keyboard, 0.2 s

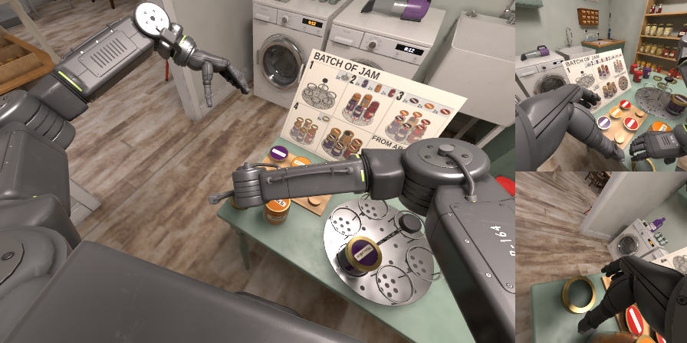R -37 535 308, 0 100 0, -12 0 99, 81, tips 13 -10 103, 18 89 104, 3 89 105, -11 89 102, -23 83 88. L -70 328 449, 34 77 -54, -84 0 -54, 81, tips 13 11 103, 18 -89 104, 4 -89 105, -10 -90 102, -24 -87 86. Base. Camera 601, 0 82 57, 100 0 0

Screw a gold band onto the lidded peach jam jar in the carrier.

R> a6 f11 w1 index 0 -2 1
